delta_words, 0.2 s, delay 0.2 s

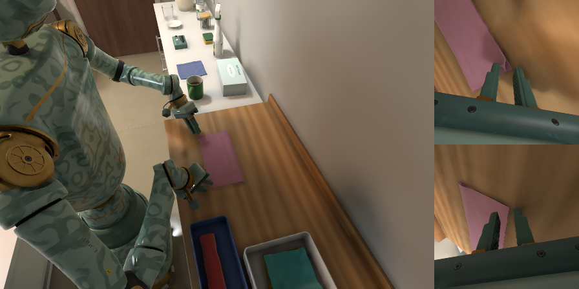R -45 736 436, 46 82 34, -67 57 -48, 22. L -96 736 695, 43 82 -37, -63 57 54, 21. Base. Camera 767, -1 77 64, 100 1 0

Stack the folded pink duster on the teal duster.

R left 7 up 27 near 5 tipaway 0 open 3 L left 15 up 31 away 20 tipaway 0 open 3 B500500500
